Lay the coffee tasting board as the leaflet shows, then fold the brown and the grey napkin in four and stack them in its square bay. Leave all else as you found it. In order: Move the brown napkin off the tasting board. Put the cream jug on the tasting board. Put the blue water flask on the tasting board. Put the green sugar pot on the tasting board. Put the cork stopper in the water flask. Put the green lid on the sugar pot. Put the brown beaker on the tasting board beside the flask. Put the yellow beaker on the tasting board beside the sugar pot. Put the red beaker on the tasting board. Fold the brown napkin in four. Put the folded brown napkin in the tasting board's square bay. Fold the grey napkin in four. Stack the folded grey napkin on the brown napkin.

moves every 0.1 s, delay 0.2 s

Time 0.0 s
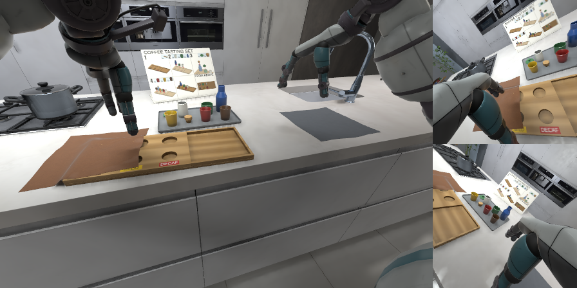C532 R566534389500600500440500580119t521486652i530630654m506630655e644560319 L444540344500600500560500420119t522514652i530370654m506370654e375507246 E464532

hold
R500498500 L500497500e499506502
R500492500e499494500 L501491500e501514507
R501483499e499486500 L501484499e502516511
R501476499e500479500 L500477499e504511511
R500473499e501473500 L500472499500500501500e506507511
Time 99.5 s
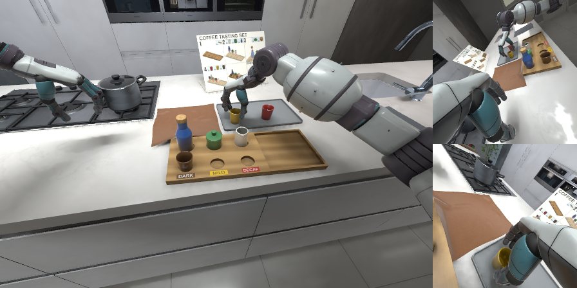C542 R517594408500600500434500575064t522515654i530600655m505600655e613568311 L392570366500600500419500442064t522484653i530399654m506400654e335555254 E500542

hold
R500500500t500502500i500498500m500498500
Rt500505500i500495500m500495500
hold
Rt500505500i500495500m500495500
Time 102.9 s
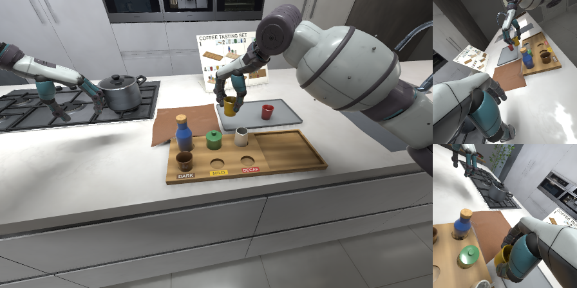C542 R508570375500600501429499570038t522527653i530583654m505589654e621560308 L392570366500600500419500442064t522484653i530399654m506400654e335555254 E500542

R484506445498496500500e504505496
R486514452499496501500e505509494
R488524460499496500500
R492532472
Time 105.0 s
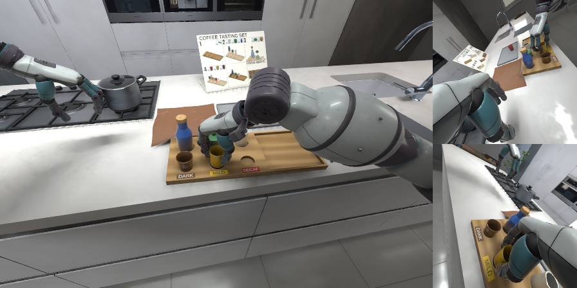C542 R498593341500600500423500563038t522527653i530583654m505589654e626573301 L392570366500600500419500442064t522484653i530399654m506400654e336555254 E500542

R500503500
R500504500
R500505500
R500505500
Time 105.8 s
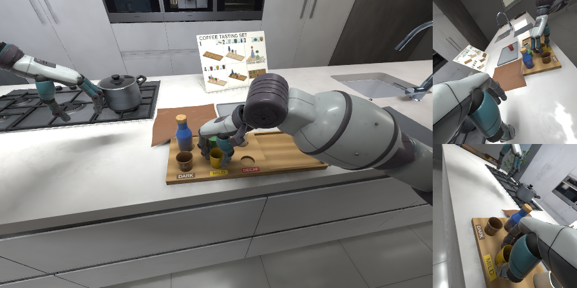C542 R498596341500600500423500563038t522527653i530583654m505589654e626575300 L392570366500600500419500442064t522484653i530399654m506400654e336555254 E500542

hold
Rt501515497i499491498m501494499
Rt500504500i500498500m500499500
Rt500499500i500501500m500501500
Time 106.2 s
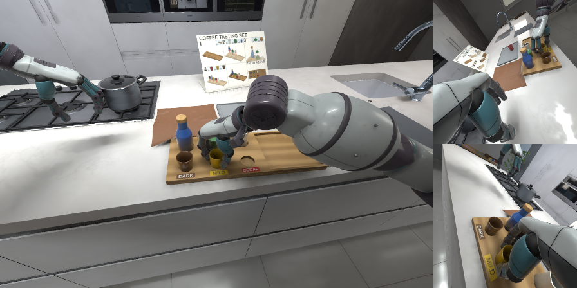C542 R498596341500600500423500563038t522527653i530583654m505589654e626575300 L392570366500600500419500442064t522484653i530399654m506400654e336555254 E500542

hold
Ri500501500m500501500
Rt500499500i500501500m500501500
Rt500497500i500504500m500504500
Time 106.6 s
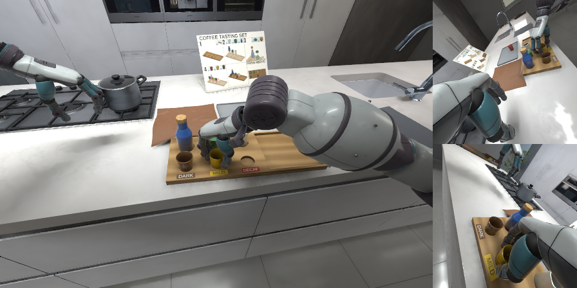C542 R498596341500600500423500563042t522525653i530585654m505590654e626575300 L392570366500600500419500442064t522484653i530399654m506400654e336555254 E500542

Rt500492500i500511500m500507500
Rt500491500i500513500m500509500
Rt500494500m501506500
Ri499504500
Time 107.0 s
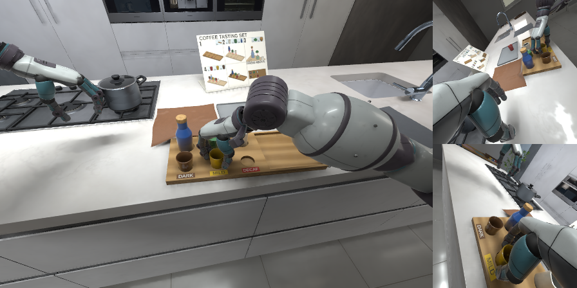C542 R498597341500600500423500563053t522521653i531592655m505595655e626575300 L392570366500600500419500442064t522484653i530399654m506400654e336555254 E500542

hold
R500497500i500501500
R501485501t500499500i500501500
R504472505
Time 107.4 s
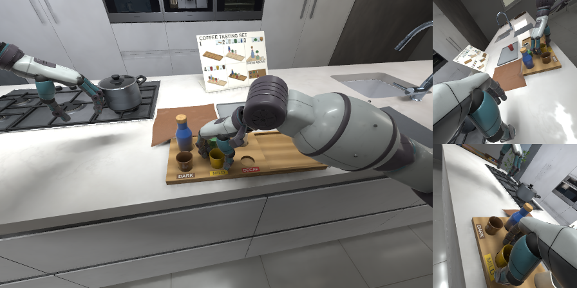C542 R498596341500600500423500563063t522516653i530599655m506600655e626575300 L392570366500600500419500442064t522484653i530399654m506400654e336555254 E500542

R512463516500501500500
R520464527500503500500
R528475537499504500500
R534488543499505500500e512489493
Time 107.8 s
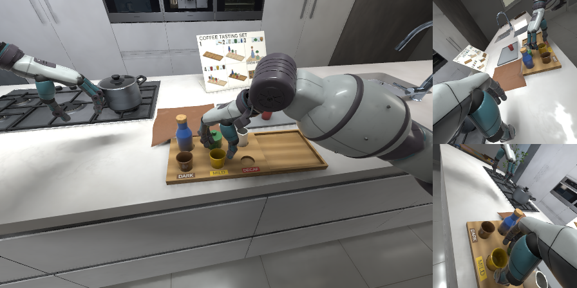C542 R502583347500600500424500565064t522516653i530600655m506600655e627568302 L392570366500600500419500442064t522484653i530399654m506400654e336555254 E500542

R536497546500505500500e513493491
R536499547501505500500e511494492
R536501547501504500500
R536501547500505500500
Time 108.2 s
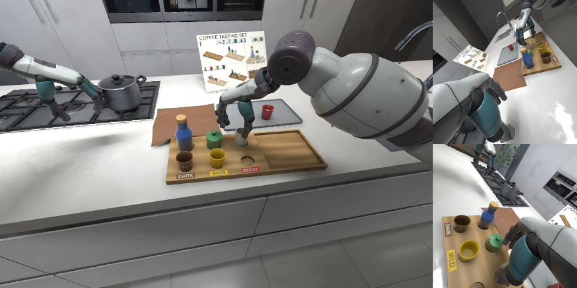C542 R514580363500600499428500569064t522516653i530600655m506600655e630565299 L392570366500600500419500442064t522484653i530399654m506400654e335555254 E500542

R535501546500505500500
R535501546501505500500
R536501546501505500500
R536501546501505499500e498496503
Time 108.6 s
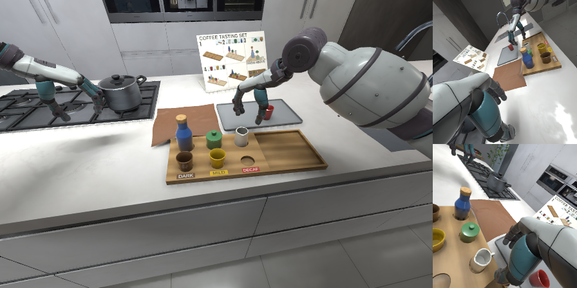C542 R530580384499600499433500574064t522516653i530600655m506600655e632564298 L392570366500600500419500442064t522484653i530399654m506400654e336555254 E500542

R536501547501504499500e495492507
R535502546501504499500
R534505545501504500500
R530509540501504500500
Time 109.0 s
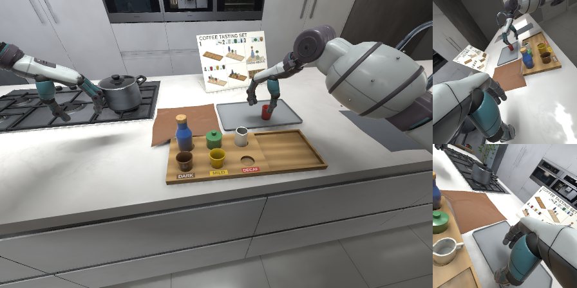C542 R543581401499600499437501577064t522516653i530600655m506600655e631563300 L392570366500600500419500442064t522484653i530399654m506400654e336555254 E500542

R522514529501504499500
R512515516
R504510506
hold
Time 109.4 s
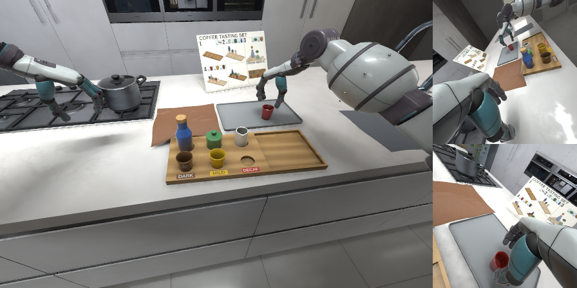C542 R554586416499600499441501581064t522516653i530600655m506600655e627563303 L392570366500600500419500442064t522484653i530399654m506400654e335555254 E500542

hold
R500500500
R500504500
R498513501
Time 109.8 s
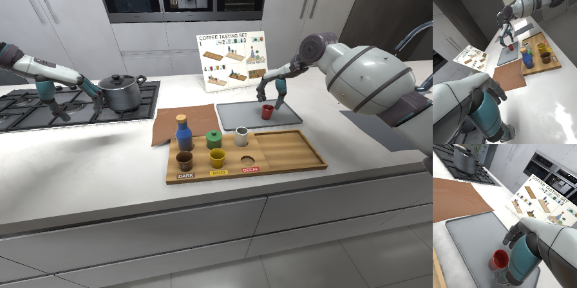C542 R555586416500600500441500581064t522516653i530600655m506600655e627563303 L392570366500600500419500442064t522484653i530399654m506400654e336555254 E500542

R497521500
R498525500
R499521500
R500512500e502502498
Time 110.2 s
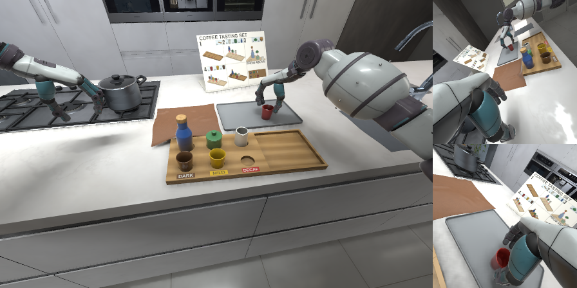C542 R554593416500600500441500581064t522516653i530600655m506600655e627567302 L392570366500600500419500442064t522484653i530399654m506400654e336555254 E500542

hold
hold
Rt500503500i500498500m500497500
Rt500505500i500495500m500495500
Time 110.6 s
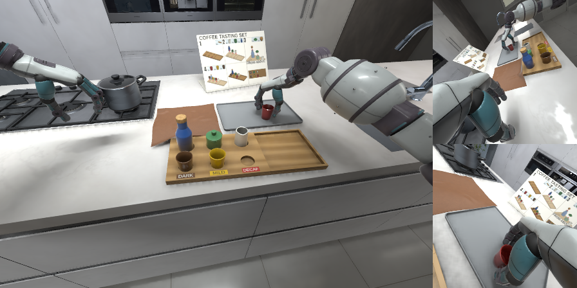C542 R554596416500600500441500581064t522516653i530600655m506600655e627567302 L392570366500600500419500442064t522484653i530399654m506400654e336555254 E500542

Rm500495500
Rt499505500i500495500m500495500
Rt499504500i500495500m500495500
Rt500504500i500495500m500495500
Rt500504500i500495500m500495500
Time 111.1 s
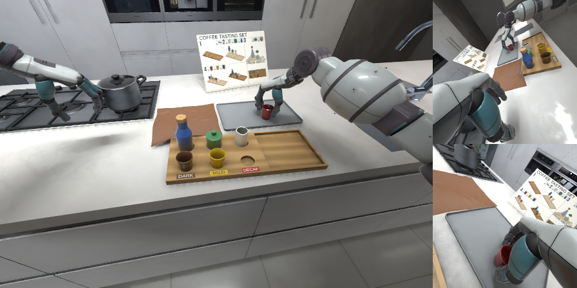C542 R554596416500600500441500581054t522521653i530595655m506594655e627567301 L392570366500600500419500442064t522484653i530399654m506400654e336555254 E500542

Rt500504500i500495500m500495500
Rt500504500i500495500m500495500
Rt500499500i500495500m500499500
Rt500503500i500499500m500499500
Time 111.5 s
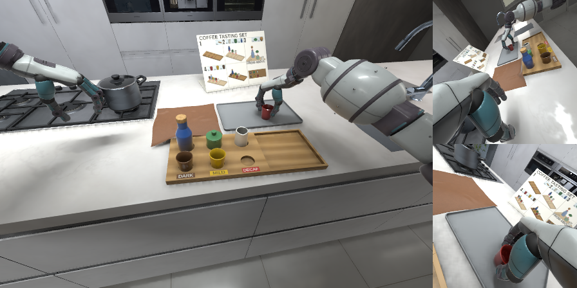C542 R554596416500600500441500581044t521525653i530588655m506588655e627567301 L392570366500600500419500442064t522484653i530399654m506400654e336555254 E500542

Rt501512498i500495499m500496499
Rt502522495i500490497m500494497
Rt501518496i500491498m500494498
Rt501518497i500489498m500492498
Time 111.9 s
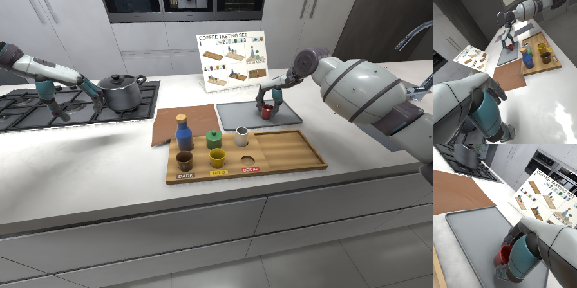C542 R554596416500600500441500581041t521525654i530586655m506587655e627567302 L392570366500600500419500442064t522484653i530399654m506400654e336555254 E500542

Rt501517497
hold
hold
R500488500
R499474499
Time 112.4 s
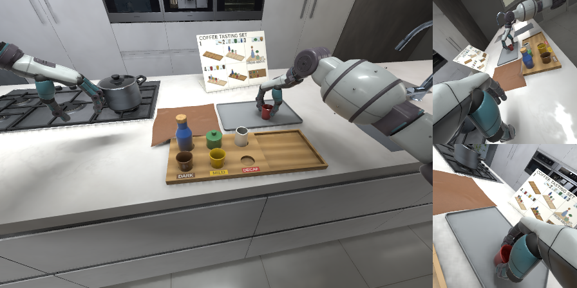C542 R554596416500600500441500581039t522527653i530586655m506587655e627567302 L392570366500600500419500442064t522484653i530399654m506400654e336555254 E500542

R496458493t501519496i499489497
R493454483
R487460470500498500500t501521495i499487496m500491497
R482472459500495500500t502523494i500486496e515490489
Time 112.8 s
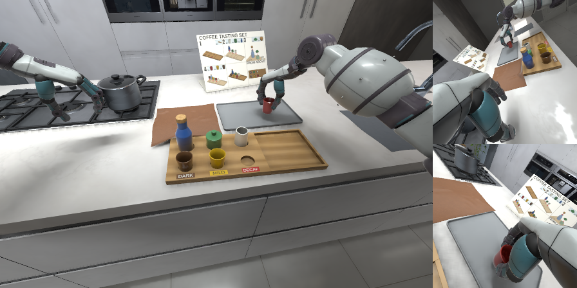C542 R553582413500600500441500581039t521527653i530585655m506587655e628562302 L392570366500600500419500442064t522484653i530399654m506400654e336555254 E500542

R479487451499493500500t502525494i500485496m501490497
R478494448499494501500
R477500447499494501500
R477501447499494500500
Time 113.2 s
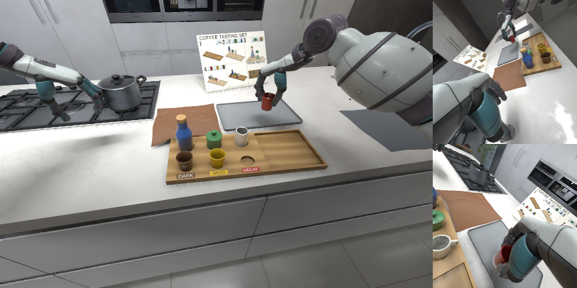C542 R545575395500600501435499576038t521527653i530585654m506587655e634560297 L392570366500600500419500442064t522484653i530399654m506400654e336555254 E500542

R477500447499494500500e513500486
R476500447499494501500e511499488
R477500447499494501500e509501489
R477502447498494500500e508502491
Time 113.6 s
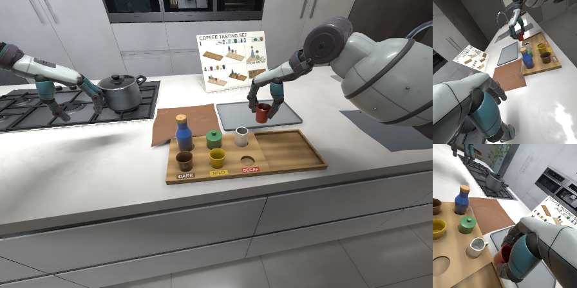C542 R536575373500600501429499571038t521527653i530585654m506587655e640561291 L392570366500600500419500442064t522484653i530399654m506400654e336555254 E500542

R478506449499494500500e506502492
R478513453499494501500e505505492
R483522463499496501500
R489529474
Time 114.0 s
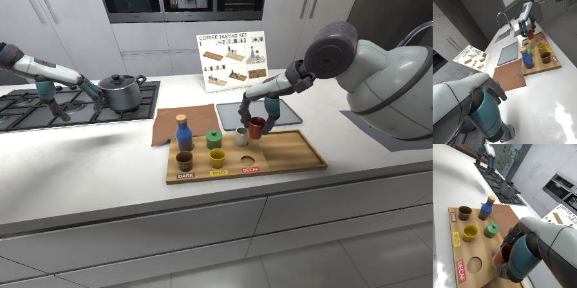C542 R527577353500600501424499565038t521527653i530585654m506587655e643562287 L392570366500600500419500442064t522484653i530399654m506400654e336555254 E500542

R494531485499499500500
R497527494
R499516499
hold
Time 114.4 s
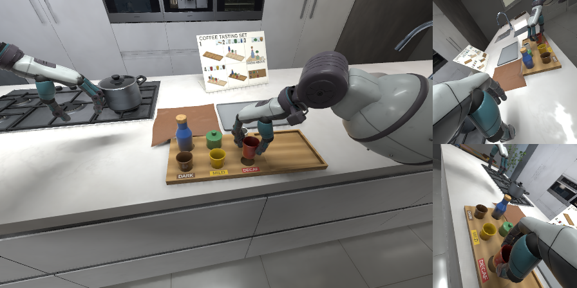C542 R524588345500600501423500563038t521527653i530585654m506587655e644566284 L392570366500600500419500442064t522484653i530399654m506400654e335555254 E500542

hold
hold
R500501499
R499504499
R499505499
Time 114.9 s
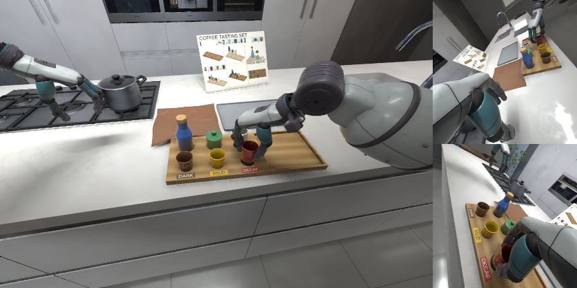C542 R524590345500600500423500563038t521527653i530585654m506587655e644568283 L392570366500600500419500442064t522484653i530399654m506400654e336555254 E500542

R499504499
R500503499
R500503500
R500503500
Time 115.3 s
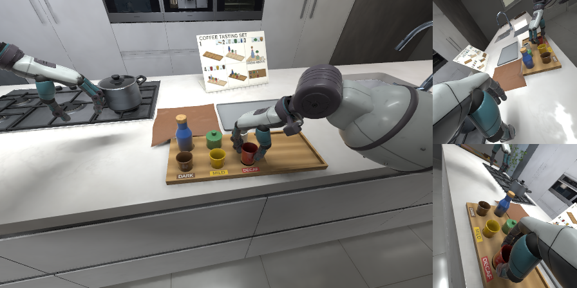C542 R523592345500600500423500563038t521527653i530585654m506587655e644569283 L392570366500600500419500442064t522484653i530399654m506400654e336555254 E500542

R500502500
R500502500
R500503500
R500505500
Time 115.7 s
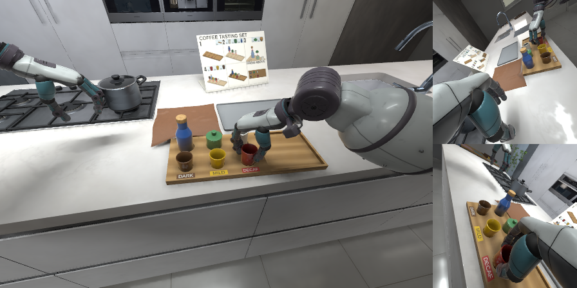C542 R523593345500600500423500563038t521527653i530585654m506587655e644570283 L392570366500600500419500442064t522484653i530399654m506400654e336555254 E500542

R500505500
R500505500
R500504500
R500504500
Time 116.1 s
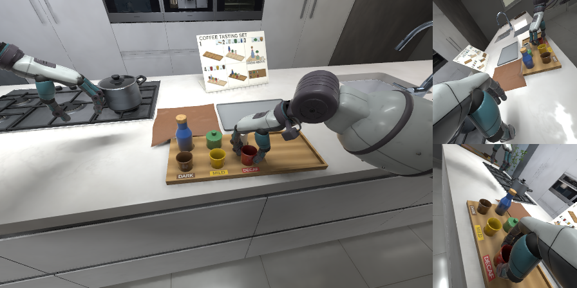C542 R523595345500600500423500563038t521527653i530585654m506587655e644570282 L392570366500600500419500442064t522484653i530399654m506400654e336555254 E500542

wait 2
R500502500t501517496i499490497m500493498
Rt500505499i500497499m500498499
Rt500499500i500501500m500501500
hold
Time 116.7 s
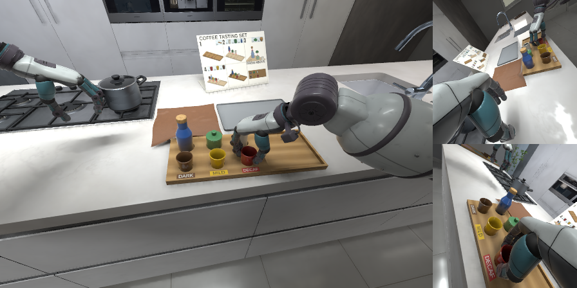C542 R523596345500600500423500563040t521526653i530586654m506587655e644571282 L392570366500600500419500442064t522484653i530399654m506400654e336555254 E500542

Ri500501500m500501500
Rt500499500i500501500m500501500
R501500500t500497500i500503500m500503500
Rt500493500i500509500m500508500
Rt500491500i500511500m500510500
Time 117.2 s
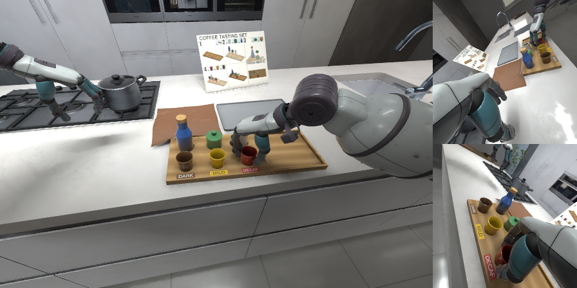C542 R523596345500600500423500563043t521525653i530587654m506589655e644571282 L392570366500600500419500442064t522484653i530399654m506400654e336555254 E500542

Rt500494500
hold
hold
hold
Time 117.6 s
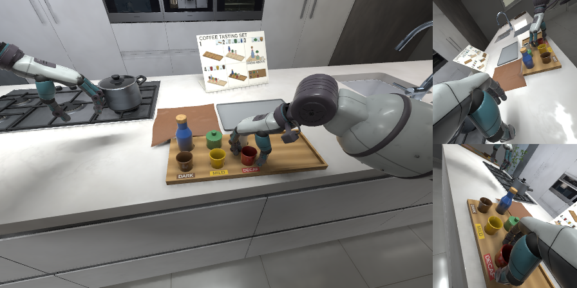C542 R524596345500600500423500563062t521517653i530598654m506599655e645571282 L392570366500600500419500442064t522484653i530399654m506400654e336555254 E500542

hold
R500498500 Lt500498500i500502500m500502500
R500491500 L502497502500498500500t500495500i500505500m500505500
R500483500 L506496505500494500500
R500479500 L513499511500490500500t500493500i500504500m500502500
R499478501t500504500i500498500m500497500 L521505517500486500500t499500500i500501500m500501500
R496476508500501500500i500499500m500499500 L529512524500484500500t500498500i500502500m500501500
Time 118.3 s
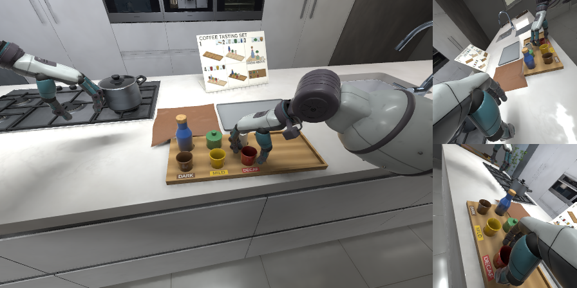C542 R524593345500600500423500563062t521516653i530599654m506599655e644570283 L393569367500600500421500439057t522481653i530403654m506404654e336555255 E500542

R492477517499503500500t501511499i499494500m500497499 L534517529501484500500t500501500i500501500
R485482533499507500500t500502500i500498500m500498500 L534520530501483500500
R479488546500510500500t500505500i500496500m500497500e470495534 L532520528501482500500
R475494553500511500500t500497500i500501500m500499500e465496536 L531519527501482500500i500499500
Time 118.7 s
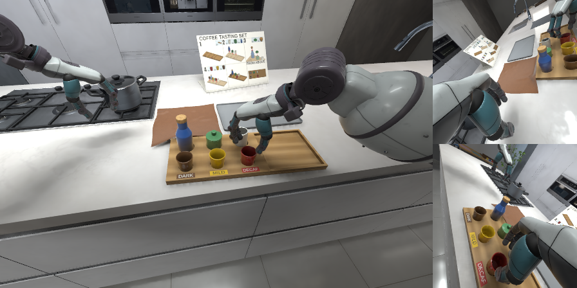C542 R521583349500600500424500566053t522523653i530595654m506597654e638566291 L405574377500600499437500422053t521479653i530405654m506405654e341559265 E500542

R474498554501511500500e463498534 L531518526501482500500m500499500
R474501554501511500500t500497500i500501500e462500532 L532518526501482500500
R475500554502511500500e461498530 L532519527501482500500
R475501555501511500500e460497529 L534521528501482500500
